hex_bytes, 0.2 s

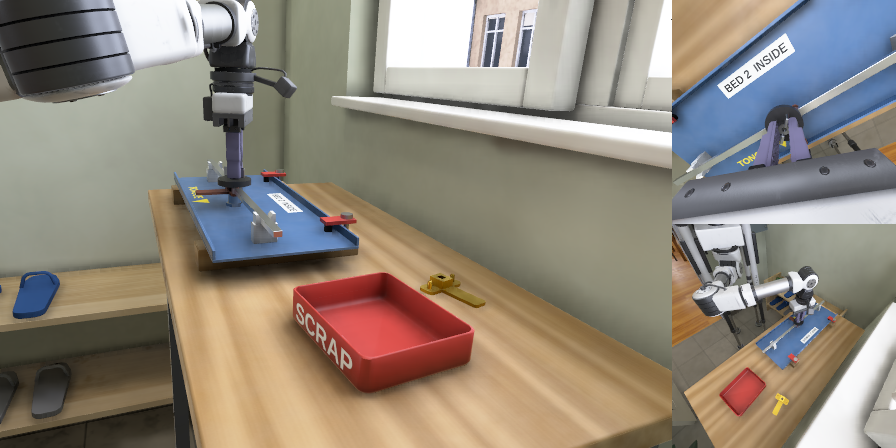R -157 152 783, 0 100 0, 5 0 -100, 14. Camera 213, 1 29 96, 100 -5 0

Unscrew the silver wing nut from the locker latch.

8017FB7FF8018017F686A
